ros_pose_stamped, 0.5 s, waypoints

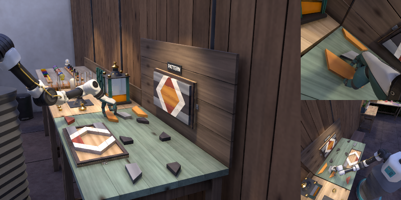R 569 -420 26, 2 -2 -100, 68 -73 3, 29, tips 15 15 124, 15 73 125, 7 44 72, -10 40 64, -21 39 57. Base. Camera -1015 -1329 622, 89 36 -27, 37 -93 -1
pose: {position: {x: 0.5693, y: -0.4203, z: 0.0258}, orientation: {x: 0.931, y: 0.364, z: 0.005, w: 0.012}}
gripper: {position: 0.0291}
thumb: {thumb_x: 0.0152, thumb_y: 0.0145, thumb_z: 0.1243}
index: {index_x: 0.0151, index_y: 0.0735, index_z: 0.1252}
middle: {middle_x: 0.0065, middle_y: 0.0438, middle_z: 0.0718}
ring: {ring_x: -0.0096, ring_y: 0.0404, ring_z: 0.0639}
little: {little_x: -0.0211, little_y: 0.0392, little_z: 0.0574}
base: {forward: 0.0000, left: 0.0000, turn_left: 0.000}

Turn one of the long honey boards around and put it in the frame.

pose: {position: {x: 0.5604, y: -0.4236, z: 0.0656}, orientation: {x: 0.917, y: 0.398, z: 0.005, w: 0.014}}
gripper: {position: 0.0141}
thumb: {thumb_x: 0.0162, thumb_y: 0.0372, thumb_z: 0.1204}
index: {index_x: 0.0181, index_y: 0.0510, index_z: 0.1192}
middle: {middle_x: 0.0065, middle_y: 0.0438, middle_z: 0.0671}
ring: {ring_x: -0.0095, ring_y: 0.0404, ring_z: 0.0587}
little: {little_x: -0.0208, little_y: 0.0400, little_z: 0.0534}
base: {forward: 0.0000, left: -0.0001, turn_left: 0.000}
